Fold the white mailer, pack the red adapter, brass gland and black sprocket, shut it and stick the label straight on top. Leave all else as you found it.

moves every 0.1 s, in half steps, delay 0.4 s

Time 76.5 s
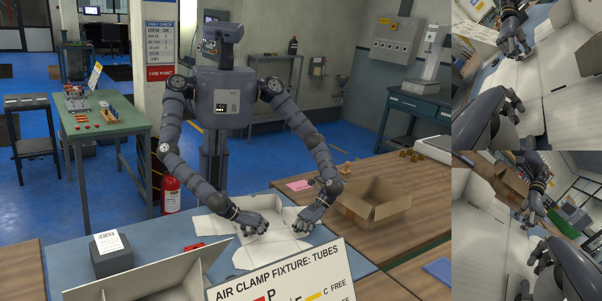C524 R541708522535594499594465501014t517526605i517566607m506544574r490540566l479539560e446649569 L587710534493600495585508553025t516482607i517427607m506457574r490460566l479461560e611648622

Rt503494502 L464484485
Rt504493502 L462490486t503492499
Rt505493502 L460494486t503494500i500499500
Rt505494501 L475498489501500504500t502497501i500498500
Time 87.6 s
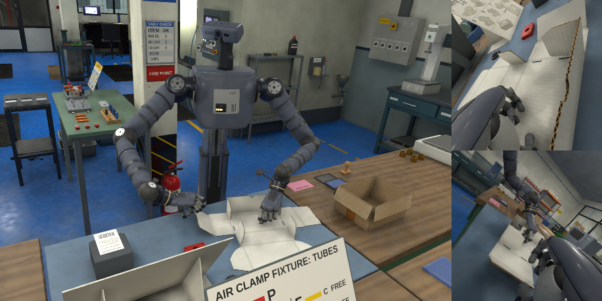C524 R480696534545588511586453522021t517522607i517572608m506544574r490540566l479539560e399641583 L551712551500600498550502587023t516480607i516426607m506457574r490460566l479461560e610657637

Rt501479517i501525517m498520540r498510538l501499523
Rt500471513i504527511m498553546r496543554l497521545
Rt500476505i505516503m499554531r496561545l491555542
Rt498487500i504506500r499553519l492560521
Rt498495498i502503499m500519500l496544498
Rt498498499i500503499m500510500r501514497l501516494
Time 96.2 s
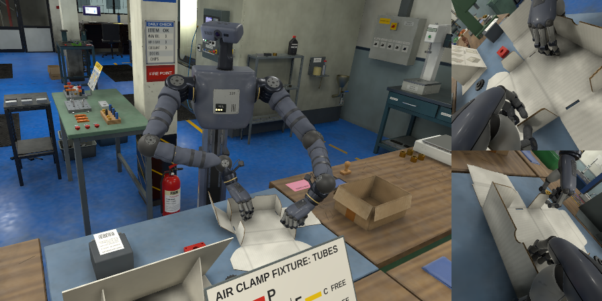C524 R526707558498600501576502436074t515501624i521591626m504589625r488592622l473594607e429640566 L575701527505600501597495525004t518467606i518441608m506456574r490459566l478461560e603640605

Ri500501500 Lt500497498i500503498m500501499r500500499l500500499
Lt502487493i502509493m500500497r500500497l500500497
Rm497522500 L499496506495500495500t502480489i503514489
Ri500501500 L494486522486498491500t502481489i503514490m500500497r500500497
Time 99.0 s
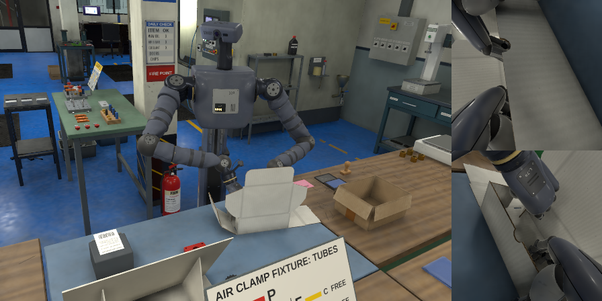C524 R525707558499600501576501435078t515501624i520592625m504595626r488592622l473594607e429640566 L564701546550565443575501566000t516462604i519447608m507455562r490457556l478459551e608662651

R499402496508470509500t500503500i500497500m501493499r500497500l500498501e493422467
R492410493506464509500m501491499e490420471
R488422490506464509500t500503500m501502499
R481438486505464503500t500510500i500494500m500501500r500498500l500498501
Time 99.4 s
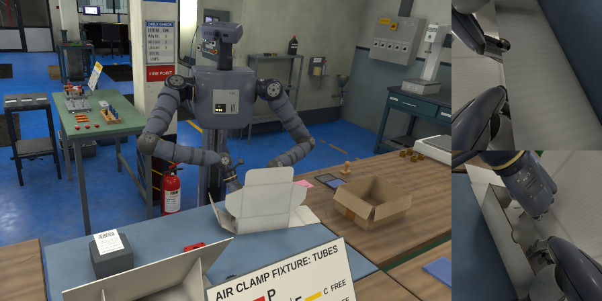C524 R525699558495600503578506438080t515502624i521591625m503601627r488592622l473593608e429633562 L564702546550565443575501566000t516462603i519447608m507455562r490457556l478459551e608662651

R476450483503464495500t500504500i500497500m500495500r500497500l500496501
R466458475500464490500m500492500r500497500l500497501
R456464464499464488500t500503500i500498500m500499500r500496500l500497500
R448472458499466486500t500511500i500493500m500501500
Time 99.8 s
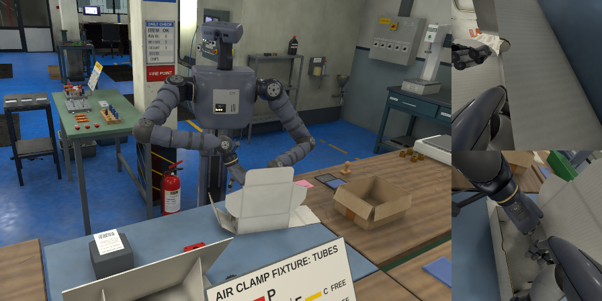C524 R522681558489599504591512461072t515505624i521589625m504595625r488590622l473592608e424618558 L564702546550565443575501566000t515462603i519447608m507455562r490457556l478459551e608662651

R445478452499466486500t500502500i500497500m500495500r500497500l500497500
R440484449499466486500m500495500r500498500
R436494450501466485500t500497500i501500500m500495500r500497500l500497500
R424508453502470481500i500499500m500495500
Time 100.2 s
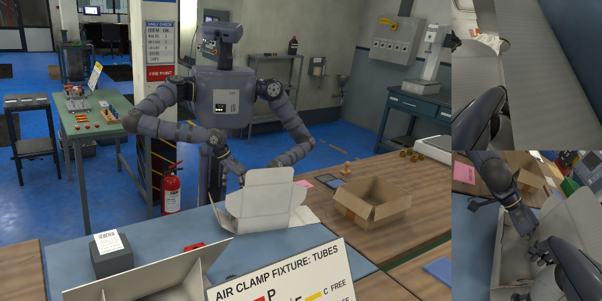C524 R513671553496600501599504487063t515510624i521585625m504591626r488586622l473587609e411612561 L564702546550565443575501566000t515462603i519447608m507455562r490457556l478459551e608662651

R410520452505474474500t500502500i500497500m500495500r500497500l500497500
R404532451506478472500m500495500e458530542
R408540452505480474500t500504500i500498500m500499500l500499500
R443530465503486483500t500510499i500495500m500498500
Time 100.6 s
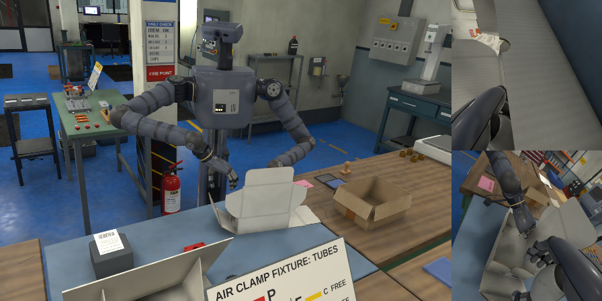C524 R499668543507600501599493511057t515512625i521582625m504586626r488582622l473584609e399614569 L564702546550565443575501566000t515462603i519447608m507455562r490457556l478459551e608662651

R482514483t499500500i500501500m500498500
Rt500497500i500501500
Rt500495500
hold
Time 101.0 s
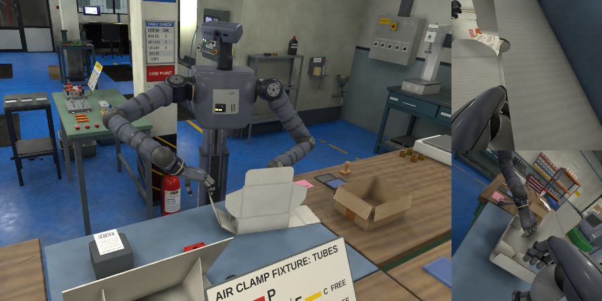C524 R479674534526596507593473525050t515515624i521579625m504581626r488580622l473582609e392620576 L564702546550565443575501566000t515462603i519447608m507455562r490457556l478459551e608662651

hold
hold
R507504494
hold
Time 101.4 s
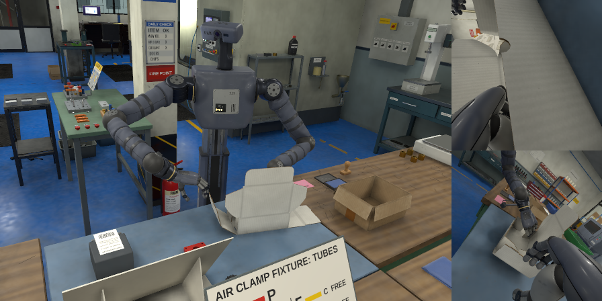C524 R478675533527596507592472527050t515515624i521579625m504579626r488580622l473582609e393620576 L564702546550565443575501566000t515462603i519447608m507455562r490457556l478459551e608662651

hold
hold
R512548498503500493500t500501500i500499500m500499500r500498500l500499500
R520594500506500489500l500498500
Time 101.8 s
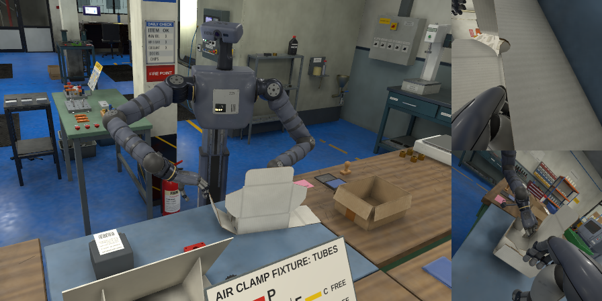C524 R478675533527596507592472527050t515515624i521579625m504579626r488580622l473582609e393620576 L564702546550565443575501566000t515462603i519447608m507455562r490457556l478459551e608662651

R527610500504500491500t500506500i500497500m500498500r500498500e534558497
R531598502501500496500t500501500i500499500m500499500e538548494
R547578508501500496500e540544494
R565552515502500491500e538540496
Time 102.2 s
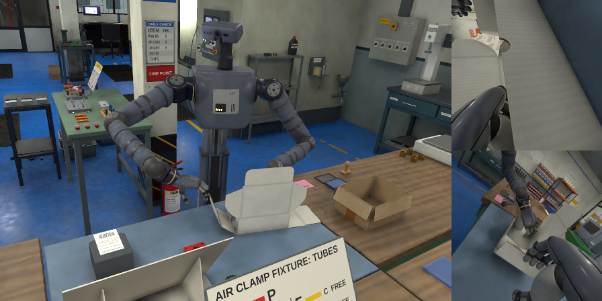C524 R480684534531595509591468526049t515515624i521578625m504579626r488579622l473581609e396626576 L564702546550565443575501566000t515462603i519447608m507455562r490457556l478459551e608662651

R566508514506500480500
R562474511508500472500
R562468511509500467500
R566476514509500467500
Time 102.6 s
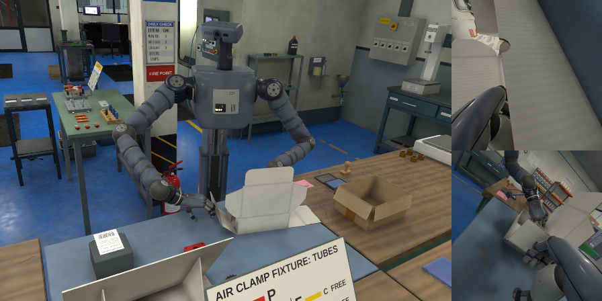C524 R490701536536593511589462526046t515516624i521577625m504577626r488578622l473580609e404636575 L564702546550565443575501566000t515462603i519447608m507455562r490457556l478459551e608662651

R565476515510500471500e532544516
R562474511507500476500t500498500i500502500m500503500r500502500l500502500e532542516
R555484511503500487500i500505500m500503500
R549500510502500500500t500496500i500506500m500506500r500504500l500504500
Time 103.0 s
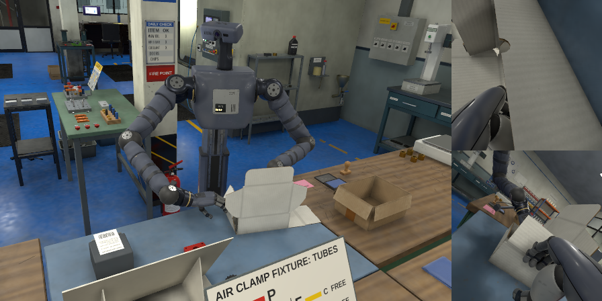C524 R504694540557581516578441523046t515516624i521577625m504576625r488578622l473580609e409643577 L564702546550565443575501566000t515462603i519447608m507455562r490457556l478459551e608662651

R538508506498500511500m500506500
R527510502494500520500m500505500
R518514500492500528500m500503500
R516518499491500535500t500502500i500497500m500498501r500498500l500498500
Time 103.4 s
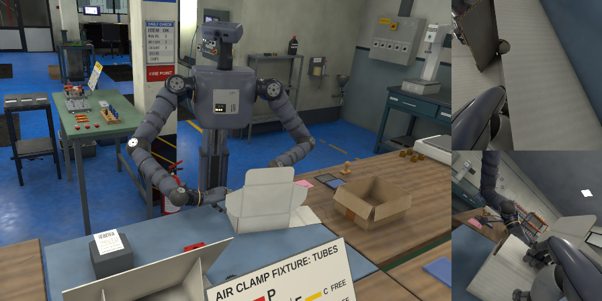C524 R515690544565574519571433521050t515514624i521580625m504579625r488580622l472582609e415649578 L565702546550565443575501567000t515462603i519447608m507455562r490457556l478459551e608662651

R512522499489500537500t501507500m500499501r500495500l500495500
R510524498489500537500t501509500i500496500m500498500e509456465
R505524497492500530500t501508500i500497500m500498500r500496500l500496500e512462471
R505520495494500522500t500506500i500496500m500497500r500497500l500497500e512474479
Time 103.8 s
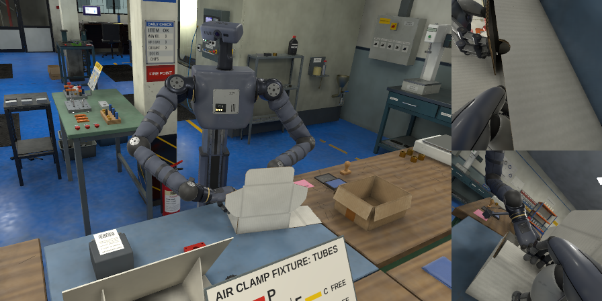C524 R519693545549586514582449524055t515512624i521582625m504584625r488582622l472584609e416644573 L565702546550565443575501567000t515462603i519447608m507455562r490457556l478459551e608662651

R503518495495500515500t500504499i500496500m500497500r500497500l500497500
R502516491492500512500t500504499i500495500m500496500r500496500l500497500
R499512484486502509500t500504500i500495500l500497500
R496510480481502506500t500503500m500497500r500497500l500497500
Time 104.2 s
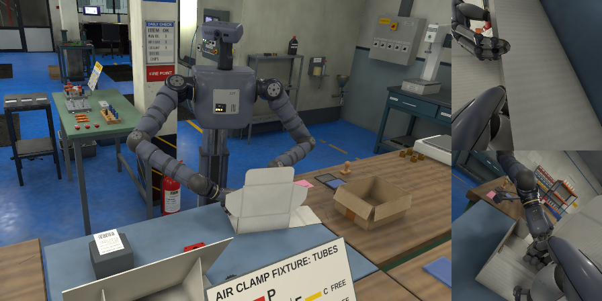C524 R519697545529595508591469527043t516521624i521578625m504581625r488576622l472578609e418637567 L565702546550565443575501567000t515462603i519447608m507455562r490457556l478459551e608662651

R497510478478500503500t500503500i500496500m500498500r500497500l500497500
R502514479478500501500t500503499i500494499m500497499r500497500l500497500
R502516481471502500500t500503499r500497500 L512522499507500503500
R501516487473502500500t500503499i500494499m500497499l500498500 L515518501509502504500
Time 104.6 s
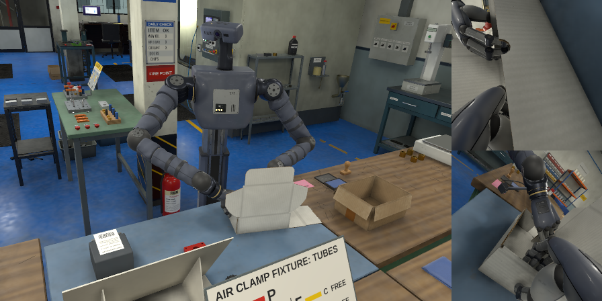C524 R518699543523597498593478529036t516525624i521576625m504577625r488573622l472575609e418634566 L565702546550565443575501567000t515462603i519447608m507455562r490457556l478459551e608662651

Rt500503499m500498500 L514518499507502503500
R499506494496500501500t500504499i499494499r500499500
Rt500505499i499493499m500498500r500499500l500499500
Rt500505499i499492499
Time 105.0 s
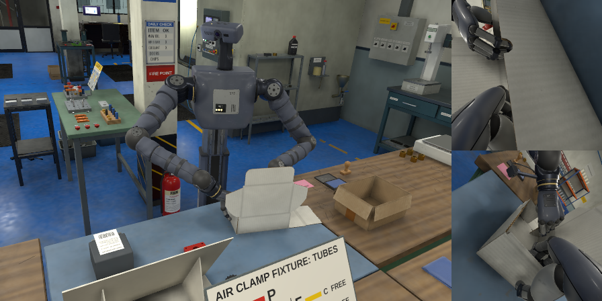C524 R518702539523595479593484532029t516529623i521573625m504573624r488569622l472571609e417633566 L565702547547569445576500565000t515462603i519447608m507455562r490457556l478459551e610660650

R501502496t500505499m500498500r500499500 L501502496500500500500
Rt500506499i500491499m500497500r500498500l500499500
Rt501507499i500491499l500498500
R500502500t501510498i500490499m500497500r500498500 L502506500
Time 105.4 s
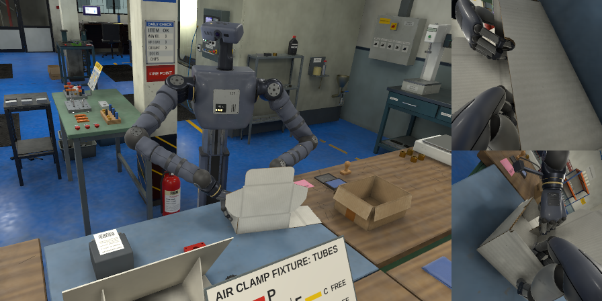C524 R518702539523595478593485532025t516533622i521573625m504572624r488569622l472570609e416633566 L565702547547569445576501565000t516462603i519447608m507455562r490457556l478459551e611660650

Rt501511497i500490498m500497499r500498500l500498500
Rt501513496i499488497m500496499r500497500l501498500
R500504500500500500500t502514495i499487497m500495499l501497500 L504508501502500500500
R498504502496500499500t502515495r500497499 L509516504504500501500
